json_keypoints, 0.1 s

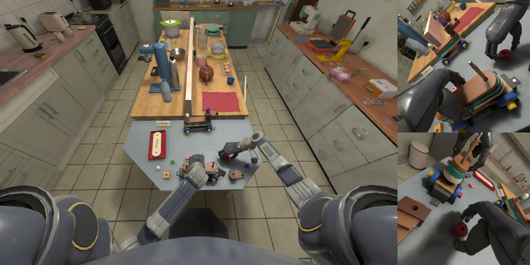R 461 -178 26, 1 9 -100, 6 99 9, 49, tips 15 14 124, 24 79 125, 7 79 125, -10 40 66, -22 39 60. L 368 -8 99, 0 0 -100, -100 0 0, 44, tips 16 -17 124, 24 -76 125, 6 -76 125, -10 -43 56, -22 -42 51. Base. Head 0 54. Camera 105 -2 794, 58 0 -81, 0 -100 0
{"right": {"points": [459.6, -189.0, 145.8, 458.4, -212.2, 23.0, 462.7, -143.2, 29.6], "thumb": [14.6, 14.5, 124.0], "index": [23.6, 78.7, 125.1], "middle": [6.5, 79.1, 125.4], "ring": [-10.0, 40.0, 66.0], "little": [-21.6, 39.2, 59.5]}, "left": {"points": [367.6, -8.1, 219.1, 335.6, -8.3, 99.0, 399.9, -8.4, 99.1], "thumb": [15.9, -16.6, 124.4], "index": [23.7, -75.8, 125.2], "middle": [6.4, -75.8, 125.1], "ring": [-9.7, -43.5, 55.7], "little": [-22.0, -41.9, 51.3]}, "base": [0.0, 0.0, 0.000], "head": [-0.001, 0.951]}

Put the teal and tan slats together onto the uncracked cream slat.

{"right": {"points": [459.7, -188.7, 145.8, 458.5, -212.1, 23.1, 462.7, -142.8, 29.7], "thumb": [14.6, 14.2, 124.0], "index": [23.9, 78.7, 125.2], "middle": [6.5, 79.2, 125.7], "ring": [-10.1, 40.0, 66.2], "little": [-21.4, 39.2, 59.6]}, "left": {"points": [367.3, -8.0, 217.4, 342.7, -8.4, 97.3, 392.3, -8.5, 97.4], "thumb": [18.3, -46.3, 116.5], "index": [22.7, -60.2, 122.1], "middle": [6.2, -61.3, 120.9], "ring": [-9.8, -43.7, 55.5], "little": [-21.4, -41.1, 52.0]}, "base": [0.1, 0.0, 0.000], "head": [-0.002, 0.949]}
